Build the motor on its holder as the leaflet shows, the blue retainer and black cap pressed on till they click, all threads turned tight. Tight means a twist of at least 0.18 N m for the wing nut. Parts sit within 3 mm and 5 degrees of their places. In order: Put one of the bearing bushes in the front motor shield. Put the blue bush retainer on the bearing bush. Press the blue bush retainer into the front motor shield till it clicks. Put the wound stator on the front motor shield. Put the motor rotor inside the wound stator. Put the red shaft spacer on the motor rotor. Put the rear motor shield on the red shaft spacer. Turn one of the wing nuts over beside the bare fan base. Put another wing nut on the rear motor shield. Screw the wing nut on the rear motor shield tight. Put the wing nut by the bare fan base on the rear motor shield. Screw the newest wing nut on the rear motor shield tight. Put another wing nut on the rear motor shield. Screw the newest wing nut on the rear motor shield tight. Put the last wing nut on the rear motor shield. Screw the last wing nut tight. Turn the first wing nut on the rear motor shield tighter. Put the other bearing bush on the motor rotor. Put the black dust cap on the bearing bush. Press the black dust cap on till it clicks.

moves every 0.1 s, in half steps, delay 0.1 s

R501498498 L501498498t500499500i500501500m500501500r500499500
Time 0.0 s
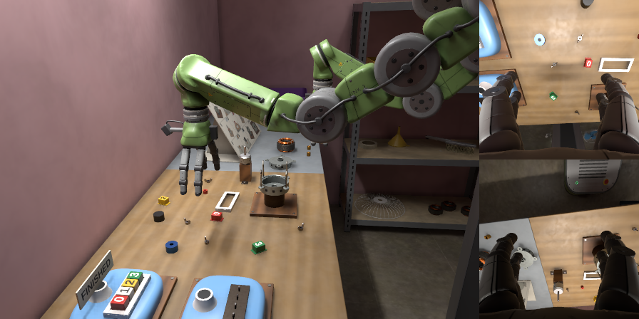C522 R559592533500600500476500403126t518426647i518574647m482574647r482426647e621556495 L469593457500600500524500597126t518574647i518426647m482426647r482574647e538546426

Rt500506500i500494500m500494500r500506500 L501496498t500494500i500506500m500506500r500494500
R501494498t500512500i500489500m500489500r500511500 L501494498t500488500i500512500m500512500r500488500
Rt500511500i500489500m500489500r500511500 L504492498t500489500i500512500m500512500r500488500
Rt500509499i500490499m500490499r500510499 Lt500491500i500511500m500511500r500489500
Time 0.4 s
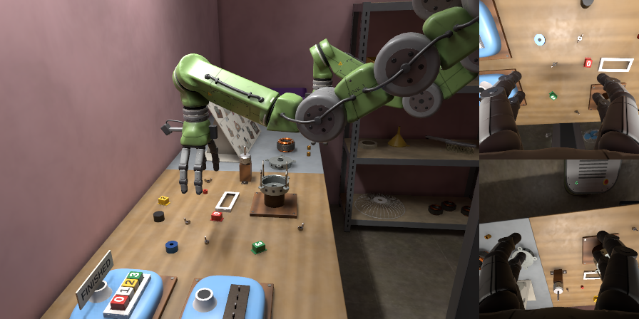C522 R559592533500600500476500403114t518435647i518565647m482565647r482435647e621556495 L469592457500600500524500597114t518565647i518435647m482435647r482565647e538546426

Rt500506500i500489500m500489500r500511500 Lt500494500i500511500m500511500r500489500
Rt500505500i500489500m500489500r500511500 L501500498t500495500i500511500m500511500r500489500
Rt500505500i500488500m500488500r500512500 Lt500495500i500511500m500511500r500489500
Rt500507500i500489500m500489500r500511500 Lt500493500i500511500m500511500r500489500
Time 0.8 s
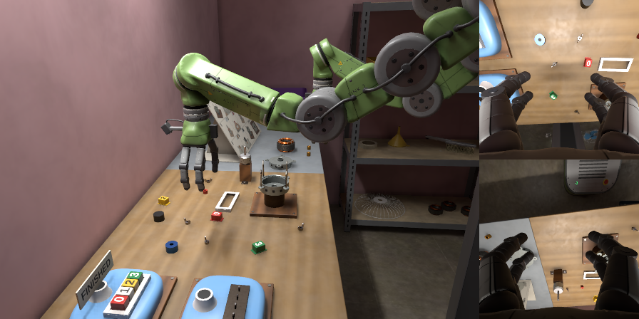C522 R559592533500600500476500403093t518443647i518552647m482552647r482448647e621556495 L469592457500600500524500597092t518556647i518448647m482448647r482552647e538546426

Rt500508500i500489500m500489500r500511500 Lt500492500i500511500m500511500r500489500
R504498498t500508500i500488500m500488500r500512500 Lt500491500i500512500m500512500r500488500
R501498498t500508500i500488500m500488500r500512500 Lt500491500i500512500m500512500r500488500
Rt500509500i500488500m500488500r500512500 Lt500491500i500505500m500505500r500495500
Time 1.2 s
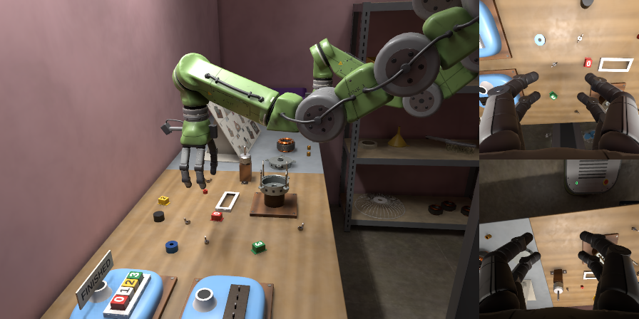C522 R559592533500600500476500403070t518453647i518539647m482539647r482461647e621556495 L469592457500600500524500597069t518547647i518462647m482462647r482538647e538546426

R501500498t500509500i500488500m500488500r500512500 Lt500492500i500505500m500505500r500495500
Rt500511500i500489500m500489500r500511500 Lt500490500i500503500m500503500r500497500
Rt500512500i500494500m500494500r500506500 Lt500498499i500505499m500505499r500495499
Rt500512500i500496500m500496500r500504500 Lt500497499i500509498m500509498r500491498
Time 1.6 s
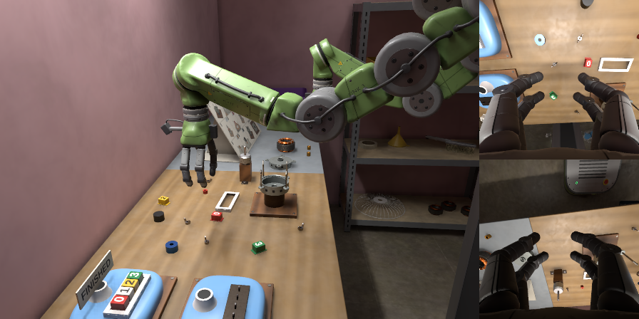C522 R559592533500600500476500403044t518465647i518525647m482525647r482475647e621556495 L469592457500600500524500597052t518535647i518468647m482468647r482532647e538546426

Rt500502499i500496499m500496499r500504499 Lt500488497i500520495m500520495r500480495
Rt500513496i500478492m500478492r500522492 Lt500497500i500498500m500498500r500502500
Rt500505500i500500499m500500499r500500499 Lt500496500i500501500m500501500r500499500 B503496499
Rt500511498i500488496m500488496r500512496 Lt500503502i500489503m500489503r500511503 B510486496
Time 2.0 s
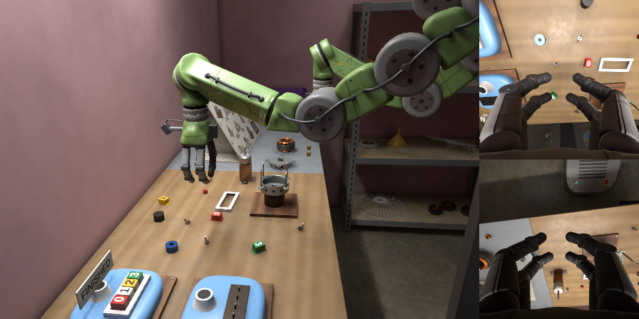C522 R559592533500600500476500403029t518473646i518518645m482518645r482482645e621556495 L469592457500600500524500597032t518528645i518480644m482480644r482520644e538546426

Rt500498502i500511504m500511504r500489504 Lt500501501 B519472493
B527461490
Ri500510503m500510503r500490503 B531456489
Lr500501500 B530457489
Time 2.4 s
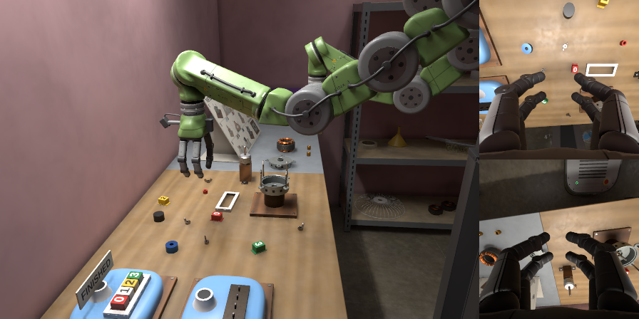C522 R556591547500600501474501403026t518478646i518520646m482520646r482480646e617556506 L464592473500600501526499597045t518531647i518470647m482470647r482530647e533546439

B525463490
B517475493
B508490497
hold
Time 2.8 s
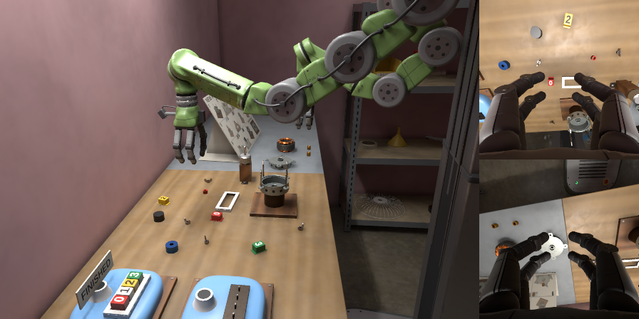C522 R552593568500600499472499404030t518477647i518523647m482523647r482477647e613556524 L458593496500600499528501596045t518531647i518470647m482470647r482531647e526546459

hold
hold
hold
hold
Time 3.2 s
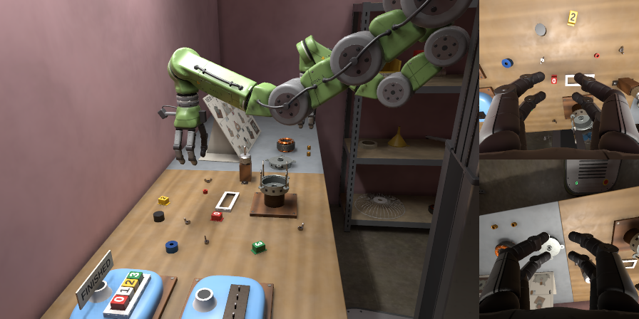C522 R553591564500600501472501404030t518477647i518523647m482523647r482477647e613556524 L459592492500600501528499596045t518531647i518470647m482470647r482531647e526546459

hold
hold
hold
hold
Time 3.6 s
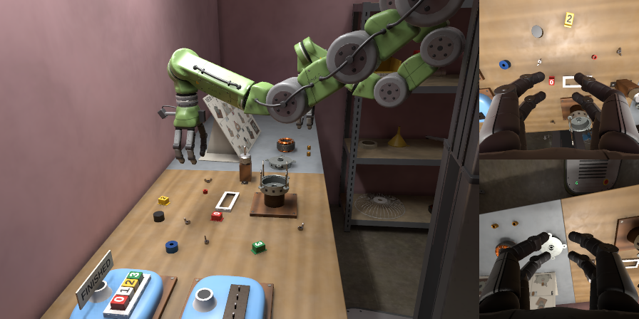C522 R552592566500600500472500404030t518477647i518523647m482523647r482477647e612556524 L459592495500600500528500596045t518531647i518470647m482470647r482531647e526546459

hold
R485504511500504497500 L497508485500496503500
R468514526498510493500e460494527 L491518470502492507500
R458526545496520489500e443484541 L485532449502488510500
